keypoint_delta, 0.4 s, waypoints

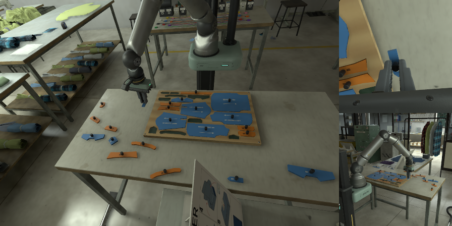R -196 545 645, 0 100 0, -94 0 35, 11. Base. Camera 616, -9 71 70, 99 12 0

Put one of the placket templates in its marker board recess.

R566499546482500494519501507 B500500500
